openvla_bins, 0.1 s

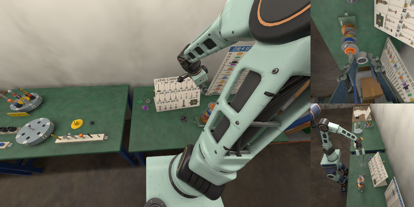R 292 -89 633, 56 39 73, -27 -75 60, 29. Base. Camera 805, 0 -63 -78

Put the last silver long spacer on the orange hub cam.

146 129 122 128 128 128 0 128 128 128
